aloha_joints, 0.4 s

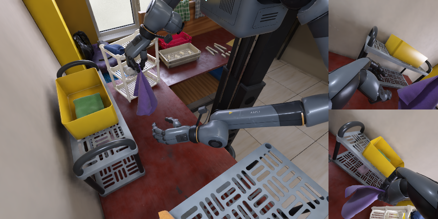R joints 27 36 -62 132 5 -102 65, 423 -51 353, -3 -17 -98, 99 11 -5, 0, tips 16 37 125, 24 53 126, 6 51 124, -13 48 121. L joints -23 49 -37 109 25 9 78, 398 159 216, 21 -90 -38, -97 -25 7, 39, tips 17 -19 124, 26 -74 125, 6 -74 125, -15 -74 122. Torso joints 870. Base. Camera 500 534 743, -19 -63 -75, -94 33 -3
[-0.399, 0.863, -0.640, 1.909, 0.443, 0.165, 1.364, 0.41, 0.017, -0.019, 0.124, 0.026, -0.074, 0.125, 0.006, -0.074, 0.125, -0.015, -0.074, 0.122, 0.466, 0.627, -1.089, 2.301, 0.089, -1.785, 1.128, 0.00, 0.016, 0.037, 0.125, 0.024, 0.053, 0.126, 0.006, 0.051, 0.124, -0.013, 0.048, 0.121, 0.870, 0.000, 0.000, 0.000]

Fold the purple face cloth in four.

[-0.399, 0.862, -0.639, 1.909, 0.443, 0.165, 1.364, 0.41, 0.017, -0.019, 0.124, 0.026, -0.075, 0.125, 0.006, -0.075, 0.125, -0.015, -0.075, 0.122, 0.342, 0.638, -0.945, 2.343, 0.156, -1.660, 1.212, 0.00, 0.019, 0.059, 0.116, 0.023, 0.037, 0.119, 0.006, 0.045, 0.122, -0.012, 0.049, 0.121, 0.870, 0.000, 0.000, 0.000]
